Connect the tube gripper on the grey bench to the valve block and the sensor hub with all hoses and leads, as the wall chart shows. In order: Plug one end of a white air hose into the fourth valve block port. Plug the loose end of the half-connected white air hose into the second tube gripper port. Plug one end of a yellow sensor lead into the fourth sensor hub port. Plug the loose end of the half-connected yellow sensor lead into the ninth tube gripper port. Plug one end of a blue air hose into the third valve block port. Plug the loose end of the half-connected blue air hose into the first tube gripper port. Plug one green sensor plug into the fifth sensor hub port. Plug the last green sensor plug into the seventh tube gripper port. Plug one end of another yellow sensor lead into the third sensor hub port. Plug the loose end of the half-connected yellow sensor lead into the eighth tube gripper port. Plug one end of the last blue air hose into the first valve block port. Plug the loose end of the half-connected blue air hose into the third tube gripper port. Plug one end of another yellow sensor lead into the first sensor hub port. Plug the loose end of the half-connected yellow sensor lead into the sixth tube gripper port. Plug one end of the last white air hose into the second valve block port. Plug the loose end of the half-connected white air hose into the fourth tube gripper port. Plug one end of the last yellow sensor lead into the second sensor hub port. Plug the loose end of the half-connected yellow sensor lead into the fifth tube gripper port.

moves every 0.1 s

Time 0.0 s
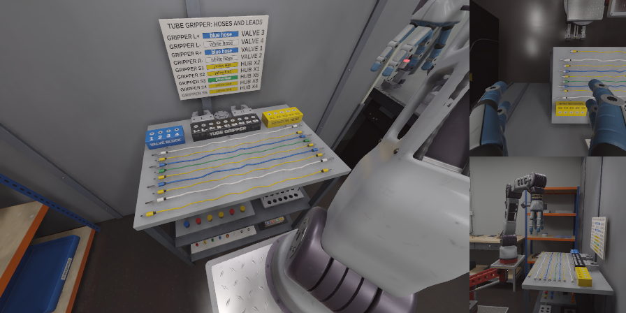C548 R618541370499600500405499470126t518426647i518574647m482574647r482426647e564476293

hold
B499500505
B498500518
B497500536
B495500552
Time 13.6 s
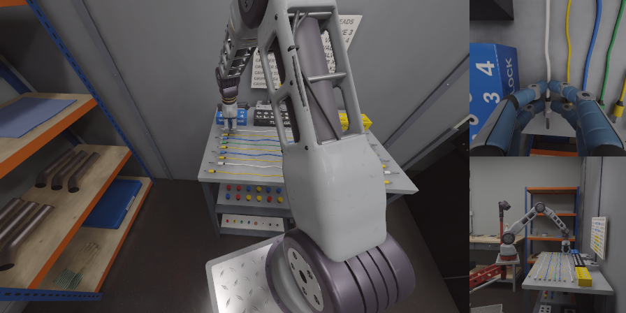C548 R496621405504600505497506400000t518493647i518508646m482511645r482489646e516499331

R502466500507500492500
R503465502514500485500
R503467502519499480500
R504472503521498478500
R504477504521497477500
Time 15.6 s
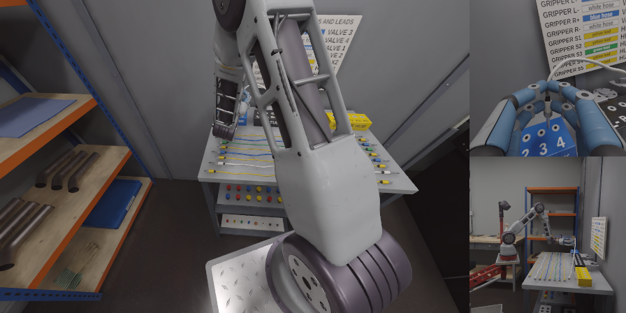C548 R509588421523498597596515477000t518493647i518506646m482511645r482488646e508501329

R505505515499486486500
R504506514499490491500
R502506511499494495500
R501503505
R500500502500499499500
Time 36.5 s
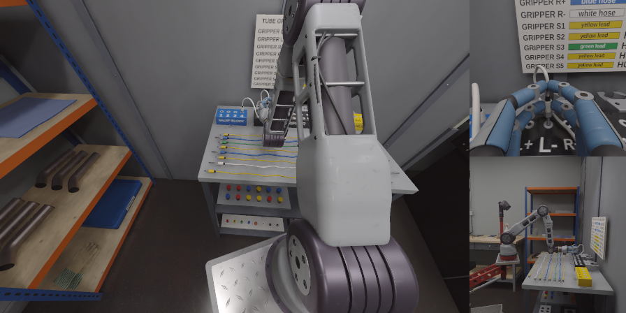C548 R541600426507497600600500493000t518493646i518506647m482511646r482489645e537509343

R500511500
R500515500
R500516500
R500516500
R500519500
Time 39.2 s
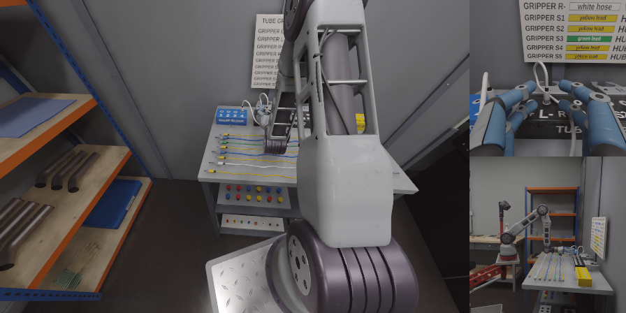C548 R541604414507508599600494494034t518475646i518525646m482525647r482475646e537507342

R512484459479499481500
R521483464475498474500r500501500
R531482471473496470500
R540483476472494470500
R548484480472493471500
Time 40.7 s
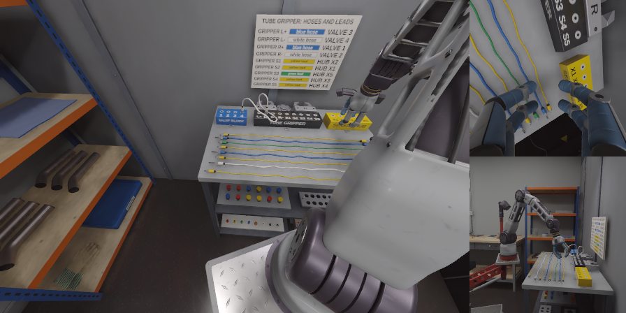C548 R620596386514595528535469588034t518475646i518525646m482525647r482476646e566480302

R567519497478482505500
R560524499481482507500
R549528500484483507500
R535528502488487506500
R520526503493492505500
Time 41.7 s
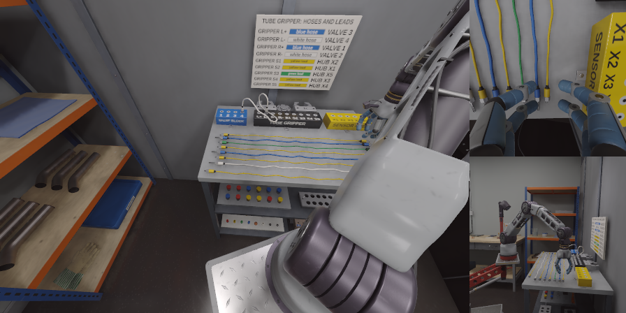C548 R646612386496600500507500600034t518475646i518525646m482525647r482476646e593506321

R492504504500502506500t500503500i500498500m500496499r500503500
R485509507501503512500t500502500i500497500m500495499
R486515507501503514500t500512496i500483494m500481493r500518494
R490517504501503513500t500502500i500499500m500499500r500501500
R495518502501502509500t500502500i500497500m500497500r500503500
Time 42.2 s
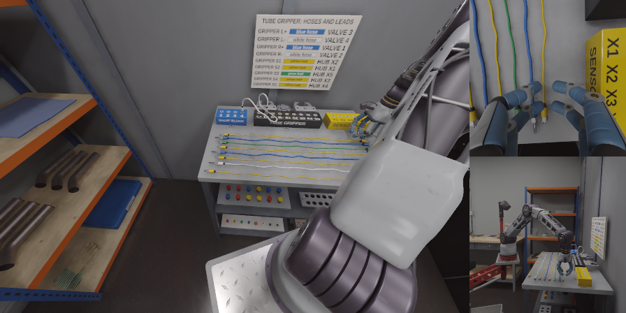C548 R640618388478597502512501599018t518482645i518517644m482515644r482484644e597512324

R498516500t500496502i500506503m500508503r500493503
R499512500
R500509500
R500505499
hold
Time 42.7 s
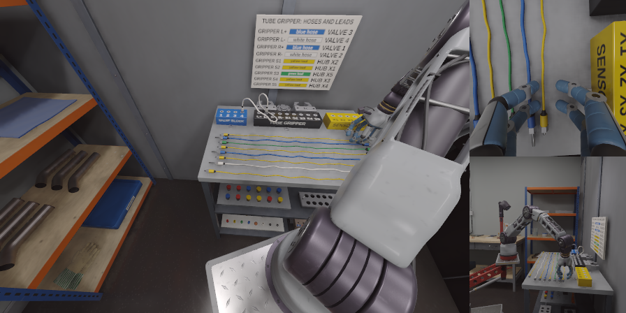C548 R639623388476597503512500599025t518480646i518521646m482521646r482480646e599515325

R500502499
R500504500
R500504504r500498500
R501504508m500500501r500498501
R501504511r500499501
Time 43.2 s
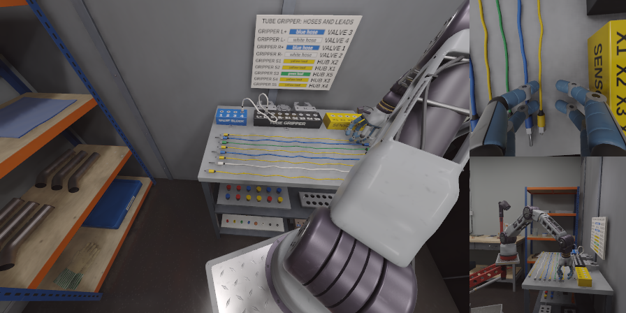C548 R640623390476597503512500599025t518480646i518521646m482519646r482477646e599516326

R501504511
R503505509m500502501
R506505505m500503501r500502501
R508505503r500503501
R508504502m500504501r500503501
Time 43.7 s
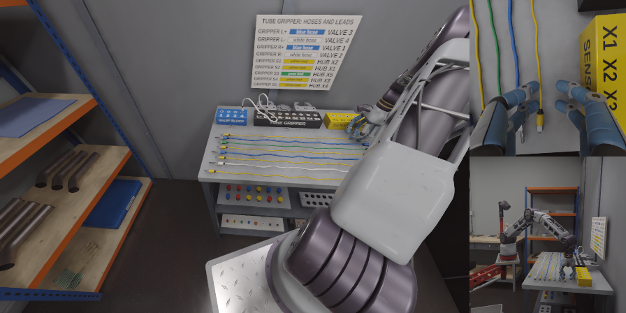C548 R642623393477597502512501599025t518480646i518521646m482519646r482478646e601520328

R505501501
R503496499500500499500m500504501
R502489497500500494500
R503482496499500489500m500499500
R503478495499500486500r500500499
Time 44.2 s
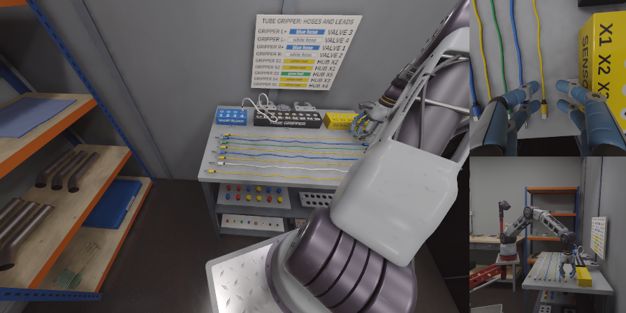C548 R644618392486599502512500599025t518480646i518521646m482522647r482480647e598516326

R504480494498500487500
R502487496499500491500
R501496499r500499500
hold
hold
R501508499m500498499
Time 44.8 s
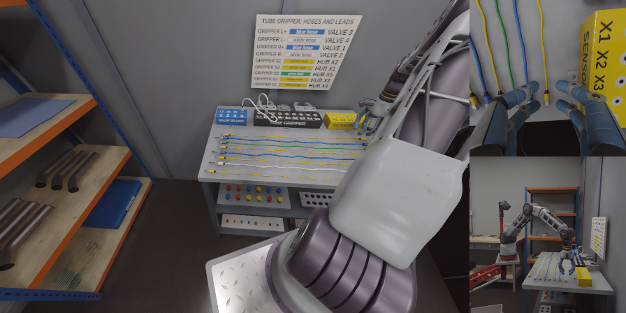C548 R645614391497600500512500599025t518480646i518521646m482521647r482479646e593509324

R503516498499501500500t500505499i500493498m500491497r500507498
R503521498t500501500i500499500m500498499r500501500
R502520499t500503499i500496499m500496499r500504499
R500517499t500508497i500488496m500488496r500512496
R500514500t500499501i500501501m500502501r500499501
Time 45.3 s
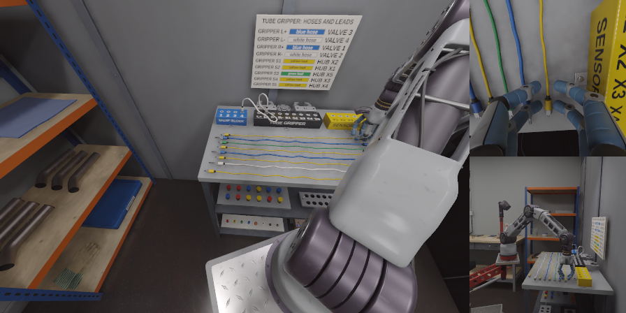C548 R646622390497600500513501599015t518484645i518515645m482514645r482485645e596513326

R500510500
R500508500t500495502m500509503r500493503
R500506500500500501500m500506502r500495502
Ri500503501m500506502r500494502
Rt500497501r500493502
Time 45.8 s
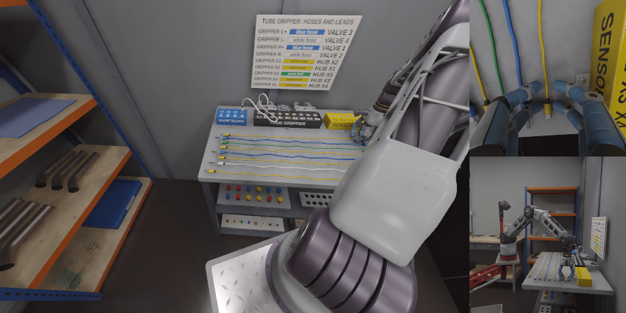C548 R646624390497600500513501599018t518483646i518517646m482515645r482484645e596514327

Ri500503501m500507503r500493503
Rt500500501i500501501m500504502r500496502
Rt500504501i500497501m500499502r500501502
Rm500498501r500502501
Rt500505500i500496500m500497501r500503501
Rt500506500i500495500m500496501r500504501
Rt500506500i500495500
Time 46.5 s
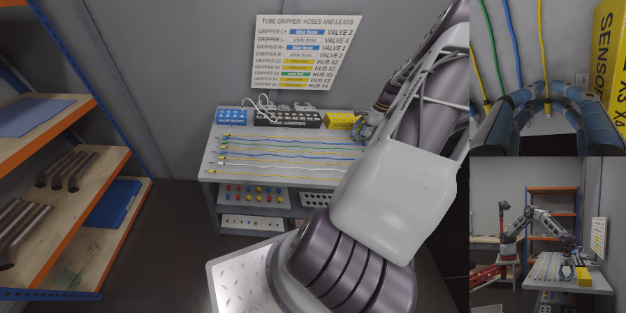C548 R646624390497600500513500599007t518489647i518512647m482513646r482486646e596514327

R499507499t500505500i500495500m500501501r500499501
R499507499500500501500t500506500i500495500m500501500r500499500
Rt500506500i500495500
Rt500506499i500494499
Rt500507499i500493499
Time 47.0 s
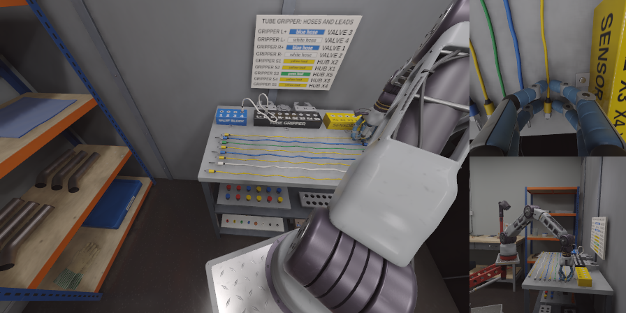C548 R646624390497600500513500599001t518493648i518510648m482514647r482485647e596514327

Rt500503499i500495499
Rt500514493i500481491m500484493r500516493
Rt500525485i500466479m500468483r500532483
Rt500534477i500456466m500459472r500541472
Ri500457468r500539474
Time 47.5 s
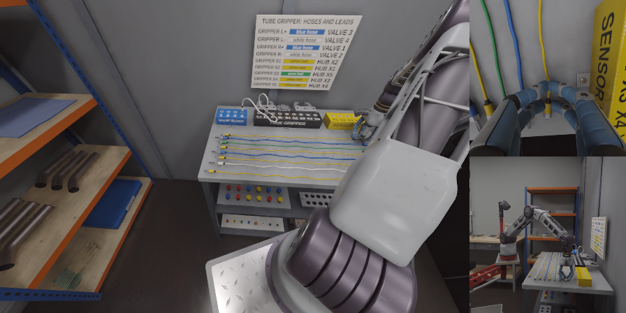C548 R646624390496600500513501599000t518496646i518505646m482511645r482489645e596514327

Rt500530479m500461473
Ri500461470m500461474
hold
hold
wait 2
R499499500
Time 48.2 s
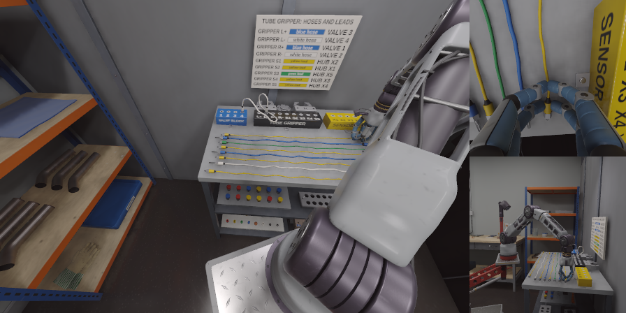C548 R646624390496600500513500599000t518496647i518506646m482511645r482489645e596514327

R499490500
R500477501502500501500
R502467502506500504500
R503466502513499510500
R504468504520499515500
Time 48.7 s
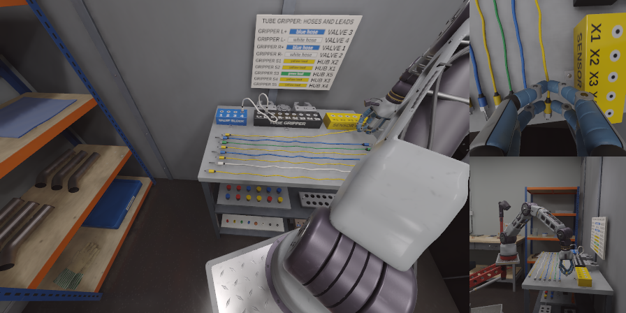C548 R647611391487598512513490599000t518495647i518506646m482511645r482489645e596509322

R505473505524500518500
R505478506524501519500
R506483506524503520500
R506486507524504521500
R505488507523507521500
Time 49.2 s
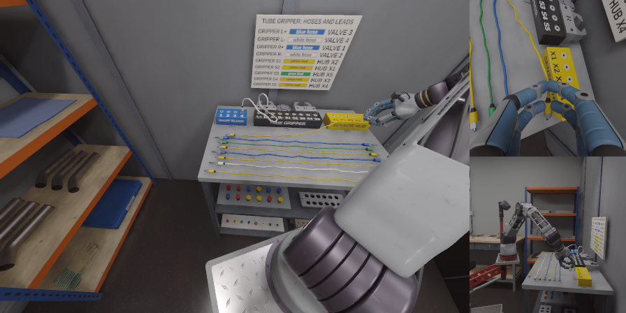C548 R648600396459576551527457586000t518495647i518506646m482511645r482489645e606510312

R504490508522509522500
R504492508520511522500
R504494509519513522500
R503494510517515522500
R503496510516516522500
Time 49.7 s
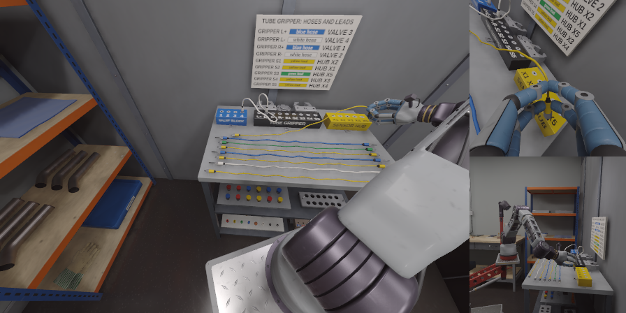C548 R650595401453536580563450560000t518496646i518505646m482511645r482489645e615517308

R502497511514517522500t501530479
R502497512513518522500
R502498513511519522500
R501500514509520522500
R501501516507521522500
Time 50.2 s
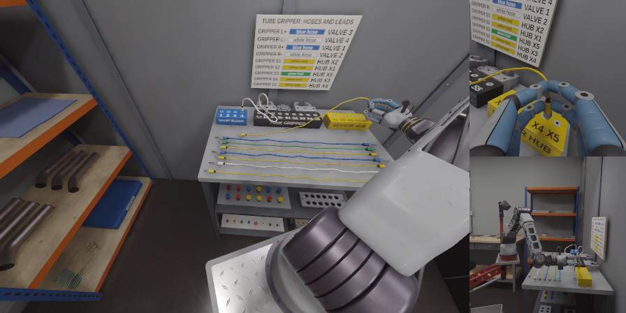C548 R652593408476505597593472525000t518496646i518505646m482511645r482489645e615520310

R501503517506521521500
R500504518504520519500
R500506517502517516500
R500506516500513511500
R501507514500508507500
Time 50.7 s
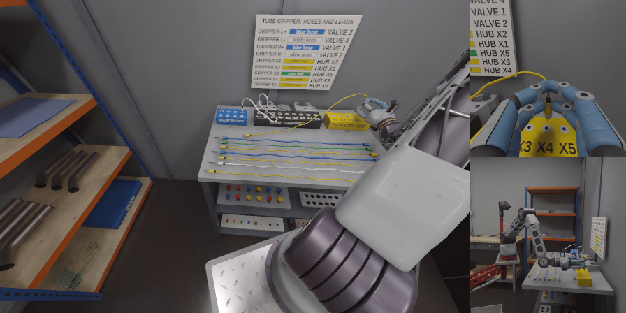C548 R653596417505498600600498495000t518496646i518505646m482511645r482489645e610519318

R500504509500504503500
hold
hold
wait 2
R499503499501500498500
R497506498502500496500
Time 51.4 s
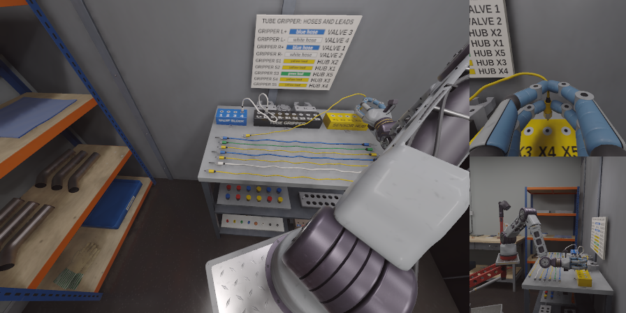C548 R653597418507497600600499493000t518496646i518505646m482511645r482489645e609520320

R498511498
R499513499501500498500
R500512500
R500508500
R500507500
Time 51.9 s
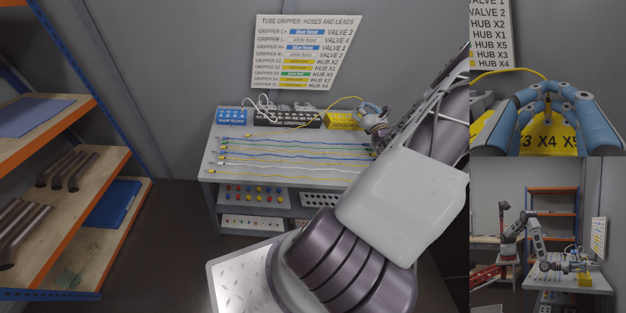C548 R652602418507495600600496493000t518496646i518505645m482511645r482489645e610525321

R500509500
R500509500
R500511500
R500512500
R500513500
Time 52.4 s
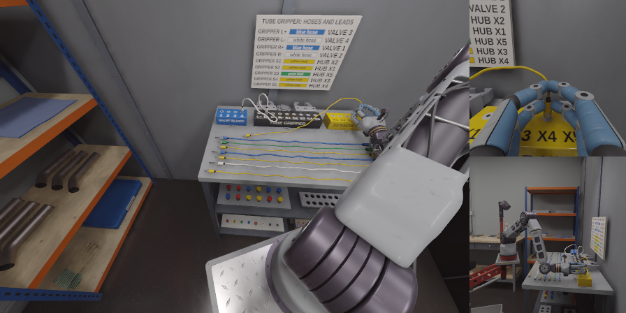C548 R652605418507494600600495493000t518496646i518505645m482511645r482489645e611527322

R500511500
hold
hold
R500506500
R500502500
R500500500
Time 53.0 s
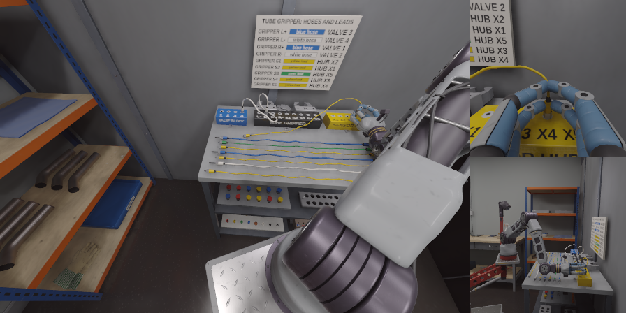C548 R652605418507495600600496493000t518496646i518505645m482511645r482489645e611527322

R500498500
R500498500
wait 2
R500499500t500526483i500465475m500465478r500534478
R500500499t500508493i500484490m500482491r500517491
Rt500487500i500510500m500505500r500495500
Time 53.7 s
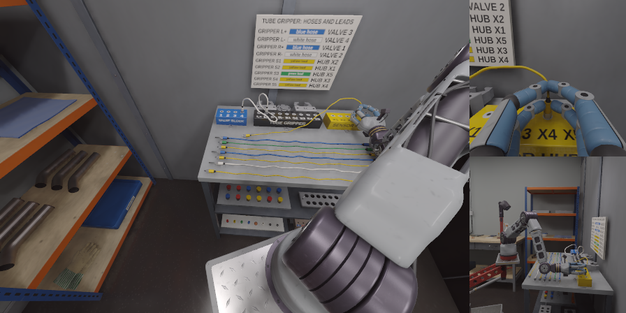C548 R652605418507495600600496493000t518494646i518505645m482511645r482488645e611527322

R500500498t500480500i500520501m500514501r500486501
R500500498t500481501m500515501r500485501
R500500495t500489501
R499500488498501502500m500504501r500496501
R497498478497502504500
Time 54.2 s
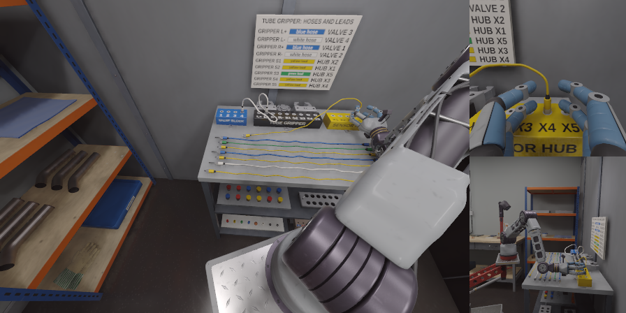C548 R652604414508497600600497492034t518475647i518525646m482526647r482474647e611525321

R494495468496501510500m500499500r500501500
R492493463494498516500r500501500
R488490465492493524500
R483489472490489531500
R477488478488488535500
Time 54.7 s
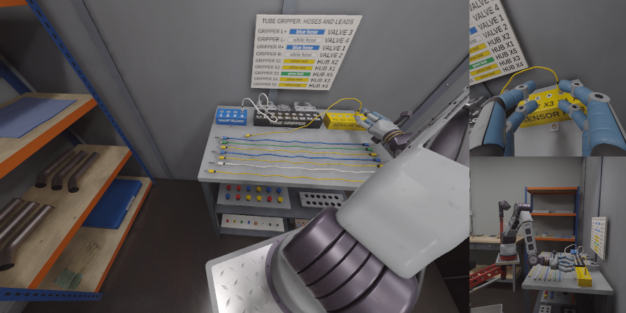C548 R646600398497511599594535499034t518475647i518525646m482525647r482475647e610512309

R474488483485488534500
R469489488482488533500
R465489490479488531500
R460490493475490528500
R456490495471491525500
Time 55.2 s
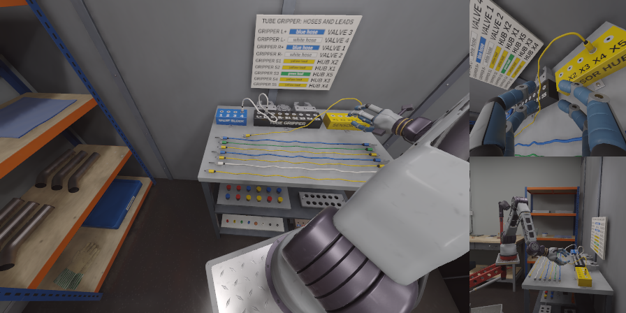C548 R627595391467535588561578492034t518475647i518525646m482525647r482475647e602500303

R450491498468492522500
R447492499466494519500
R441494501464497513500
R438495502463499508500
R435496504465500503500
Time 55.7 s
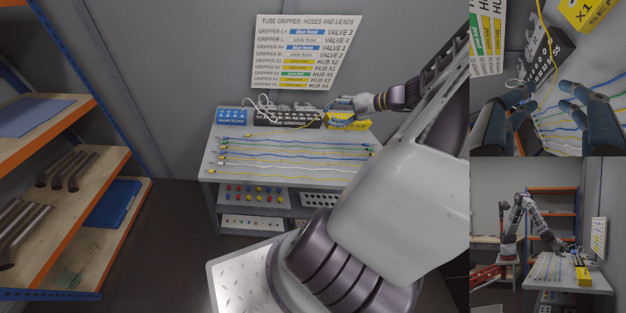C548 R597593390449568553542573446034t518475647i518525646m482525647r482475647e583488304

R435498504467502499500
R433500505470503495500
R433502505473504492500
R433504506477504488500
R433506505481505486500
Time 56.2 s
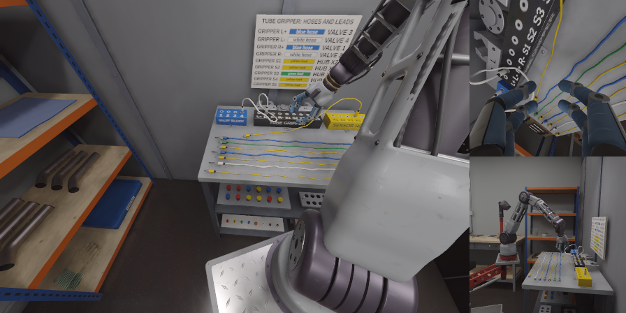C548 R563595392463591517546534418034t518475647i518525646m482525647r482475647e561483309

R433508506485505485500
R434512506488506484500
R435516507492506483500
R437519507495507483500
R446523507497507485500
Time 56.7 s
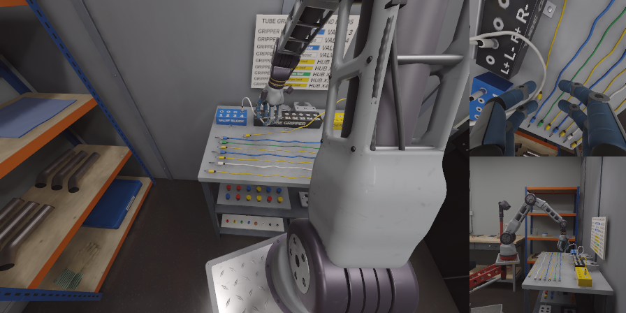C548 R531602394492600503542506409034t518475647i518525646m482525647r482475647e540484315

R458526506499507488500
R474525506499505492500
R486520505499502496500
R495513503499501498500
hold
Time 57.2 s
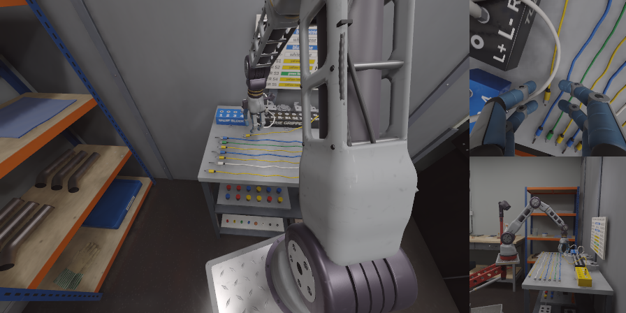C548 R521612396504600501537500407034t518475647i518525646m482525647r482475647e530490323

hold
Rt501501500
R500501500t500502500i500499500m500498500r500502500
R500509500t500506500i500495500m500495500r500505500
R499517500m500495500
R499522500t500504500i500495500m500495500r500505500
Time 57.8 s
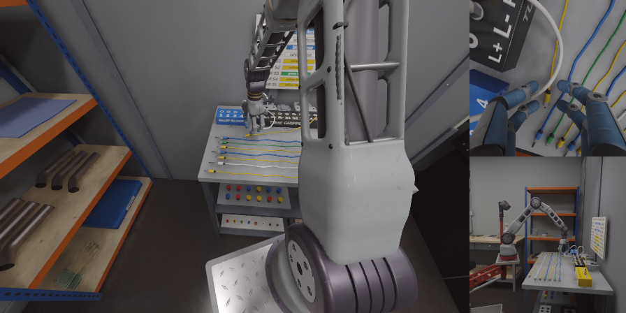C548 R521616397504600501537500407026t518480647i518522646m482521647r482479647e530491325

R499522499500500501500t500503499i500497499m500496499r500504499
R499519500t500508497i500489496m500489496r500511496
R500514500t500501500i500499500m500499500r500501500
R500510500t500498501m500502501r500498501
R500507500t500495502
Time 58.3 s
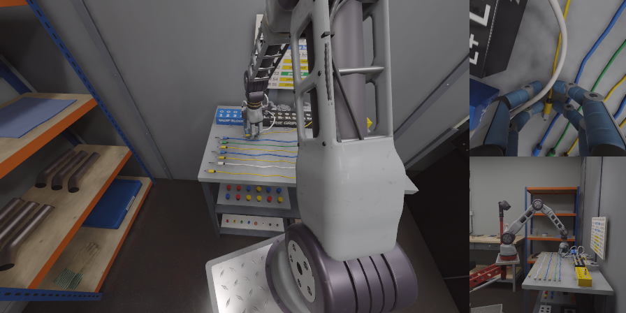C548 R521624396503600501537500407017t518483646i518517645m482515645r482485645e529495329

R500506500t500497501i500502501m500504502
Rm500505502r500495502
Rt500497501m500506503
Ri500502501r500494502
Rt500500501i500500501m500504502r500497502
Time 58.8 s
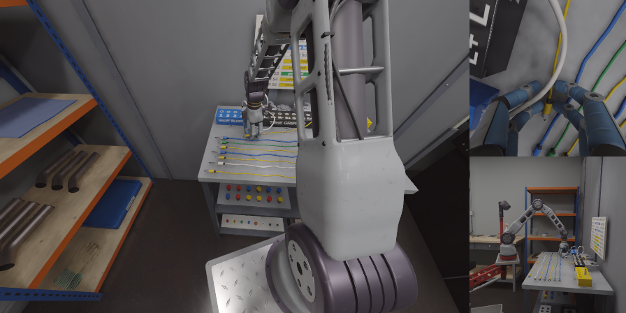C548 R521624397502600501537500407020t518482646i518518646m482515645r482485645e529495329

Rt500504501i500497501m500499502r500502502
Rt500505500r500502501
Rt500506500i500495500m500498501r500503501
Rt500507500i500495500m500496501r500504501
Rt500506500i500495500
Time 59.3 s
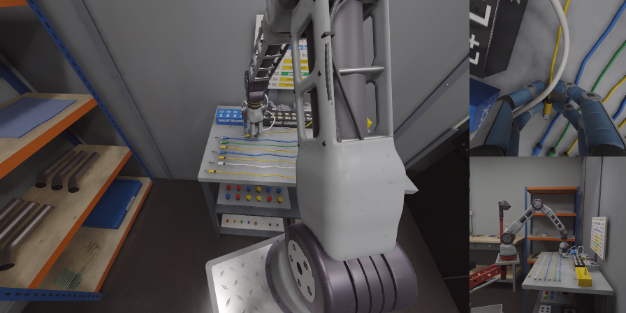C548 R521624397502600501537501407009t518488647i518514647m482514646r482486646e530495329

Rt500506500i500495500m500496501r500502501
Rt500506499i500494500m500501500r500499500
Rt500506500i500494500
Rt500506499i500493499
Rt500507497i500490496m500493498r500508497
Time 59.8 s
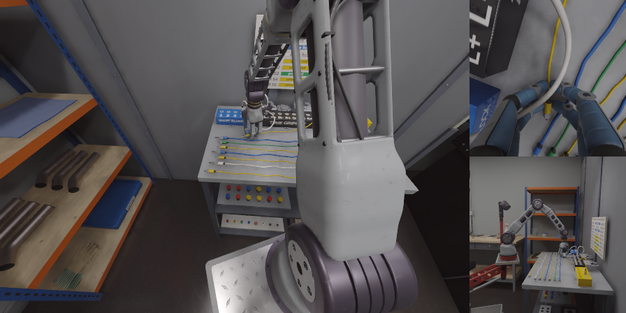C548 R521624397502600502537501407001t518494648i518511648m482514646r482486647e529495329

Rt500519489i500473485m500475488r500525488
Rt500529481i500460473m500462477r500538477
Rt500532478i500456468m500460472r500541472
Ri500457469m500460473r500540473
Rt500528480i500462471m500461474
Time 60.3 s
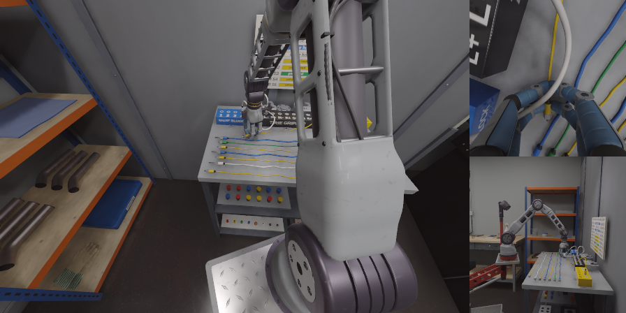C548 R521624397502600502537501407000t518497646i518506645m482511645r482489645e529495329

hold
hold
hold
R500498499
R501489499500499499500
R505478500503499499500
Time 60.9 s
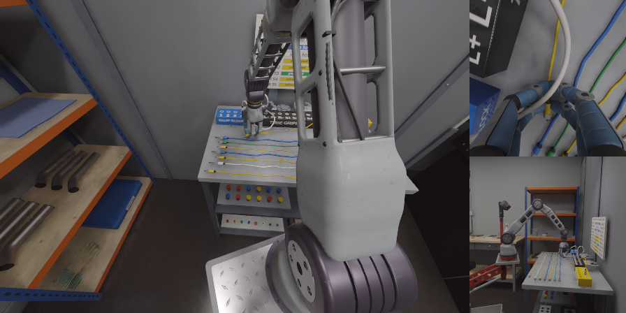C548 R521622396502600501537500407000t518497646i518506645m482511645r482489645e530494328

R511470501507498500500
R522468501514493500500
R532469502521488498500
R540472503524486496500
R543476504524485494500
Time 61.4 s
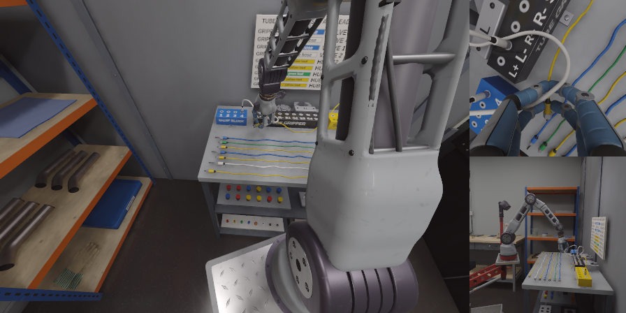C548 R533607398502596529550524417000t518497646i518506645m482511645r482489645e536482312

R545480505524485492500
R546483505524485490500
R549486506523486488500
R551487507523487487500
R553488509523489485500
